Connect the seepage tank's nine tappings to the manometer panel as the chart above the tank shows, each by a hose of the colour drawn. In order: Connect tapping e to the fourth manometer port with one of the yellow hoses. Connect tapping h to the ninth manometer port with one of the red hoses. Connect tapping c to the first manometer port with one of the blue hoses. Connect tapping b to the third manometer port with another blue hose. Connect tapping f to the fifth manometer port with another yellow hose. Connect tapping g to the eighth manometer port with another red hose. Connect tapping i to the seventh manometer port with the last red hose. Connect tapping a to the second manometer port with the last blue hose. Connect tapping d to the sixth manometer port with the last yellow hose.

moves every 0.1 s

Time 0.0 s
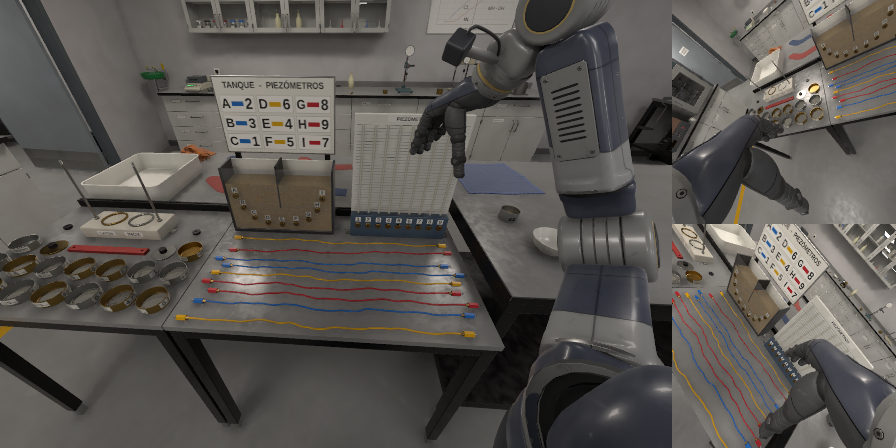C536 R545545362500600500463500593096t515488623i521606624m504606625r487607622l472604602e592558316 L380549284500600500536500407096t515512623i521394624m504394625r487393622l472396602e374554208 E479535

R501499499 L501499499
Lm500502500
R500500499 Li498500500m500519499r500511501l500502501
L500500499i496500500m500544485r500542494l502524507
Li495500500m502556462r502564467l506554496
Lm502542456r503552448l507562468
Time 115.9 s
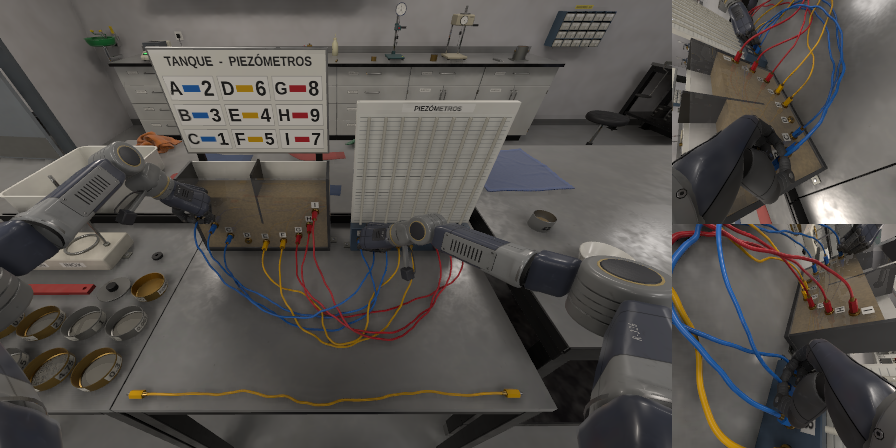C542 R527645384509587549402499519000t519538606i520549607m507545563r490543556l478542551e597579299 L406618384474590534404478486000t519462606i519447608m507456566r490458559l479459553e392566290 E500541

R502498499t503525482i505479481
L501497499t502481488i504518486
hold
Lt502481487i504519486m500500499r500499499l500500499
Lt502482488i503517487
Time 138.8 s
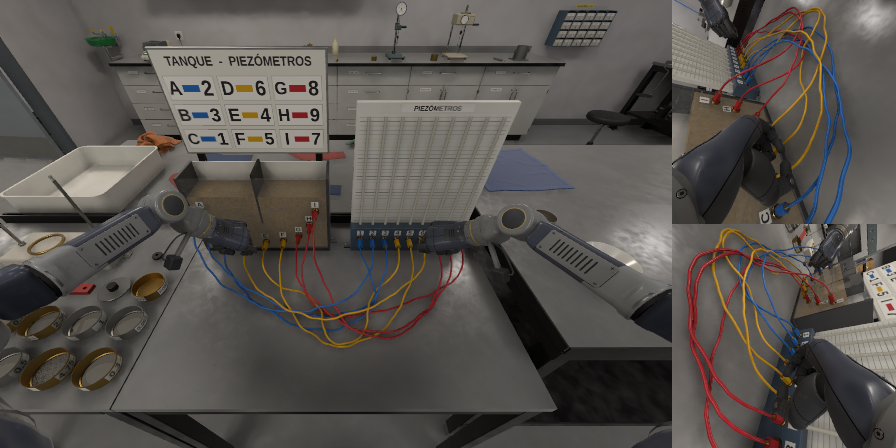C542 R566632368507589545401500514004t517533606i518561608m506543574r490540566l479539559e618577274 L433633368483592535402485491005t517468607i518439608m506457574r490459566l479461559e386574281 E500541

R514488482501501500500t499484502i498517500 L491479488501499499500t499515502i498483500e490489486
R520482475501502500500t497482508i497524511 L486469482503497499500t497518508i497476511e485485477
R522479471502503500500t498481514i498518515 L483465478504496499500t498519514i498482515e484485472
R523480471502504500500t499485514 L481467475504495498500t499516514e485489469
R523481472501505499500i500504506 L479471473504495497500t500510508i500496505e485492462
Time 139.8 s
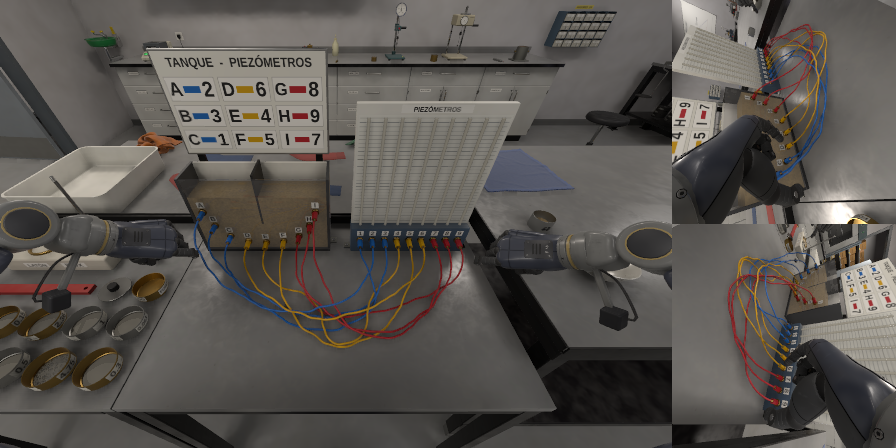C542 R591611339514586550404500528047t515505623i515589624m506543574r490540566l479539559e628569237 L410607341482587547404496472047t515496623i515411624m506457575r490459566l479461559e373567242 E500541

R522481472501504499500 L474490467504495498500e503509455
R520482475501504499500 L477490470503496498500e505506460
R518485478 L481493475502498498500
R512490485500501500500 L487495484501499499500
R505496494 L494498493
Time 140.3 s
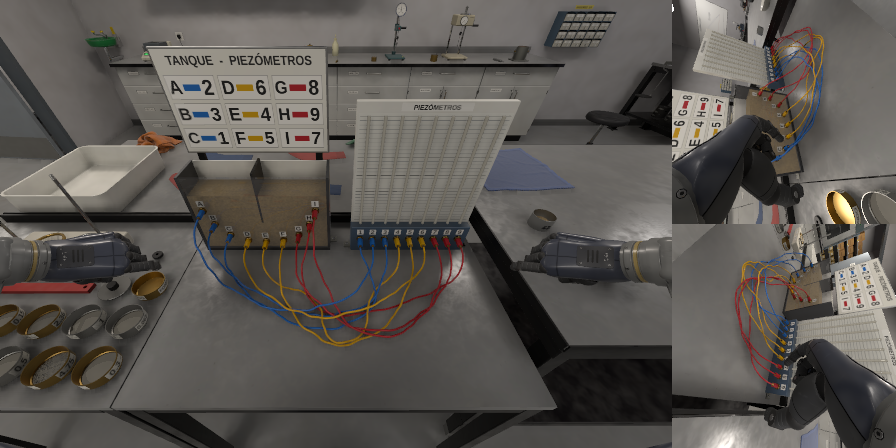C542 R600603329518585550406500533047t515505623i515589624m506543574r490540566l479539559e626567222 L400603329483585550406500467047t515496623i515411624m506457575r490459566l479461559e375570223 E500541

R501500499
hold
hold
hold
hold
R500498498
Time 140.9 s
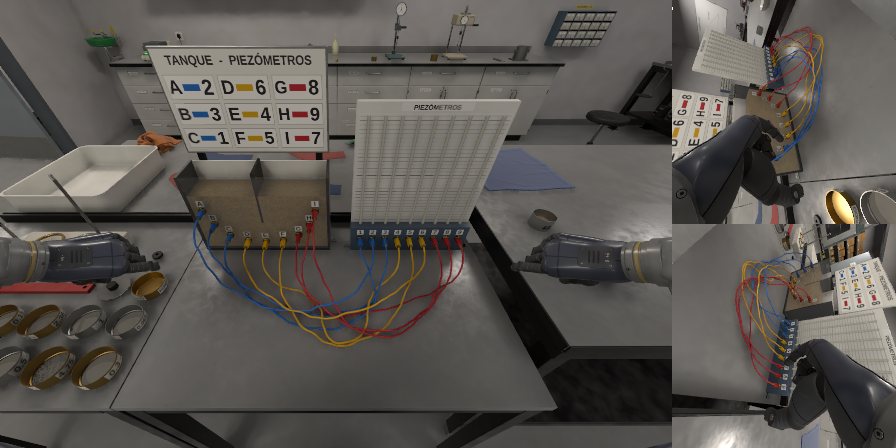C542 R600603328518585550406500533047t515505623i515589624m506543574r490540566l479539559e625567222 L400603328482585550406500467047t515496623i515411624m506457575r490459566l479461559e375570222 E500541

R500498498
R500499498
hold
hold
hold
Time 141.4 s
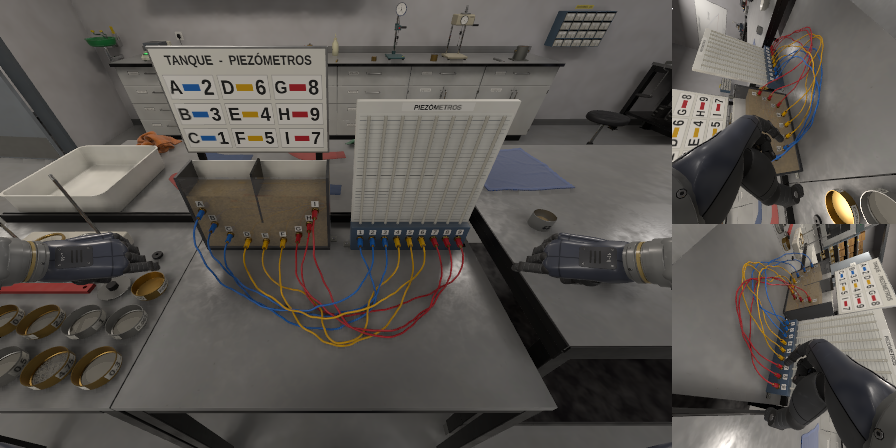C542 R600602328518585550406500533047t515505623i515589624m506543574r490540566l479539559e625567221 L400603328482585550406500467047t515496623i515411624m506457575r490459566l479461559e375570222 E500541

hold
hold
hold
hold
hold
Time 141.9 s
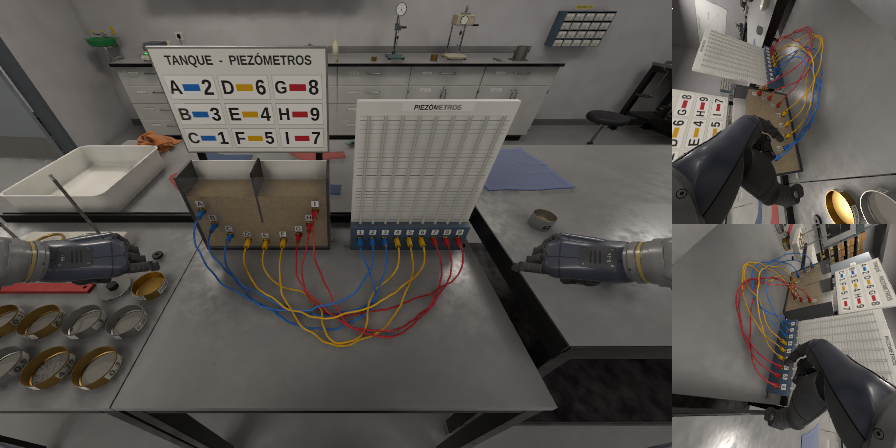C542 R600602328518585550406500533047t515505623i515589624m506543574r490540566l479539559e625567221 L400603328482585550406500467047t515496623i515411624m506457575r490459566l479461559e375570222 E500541

done
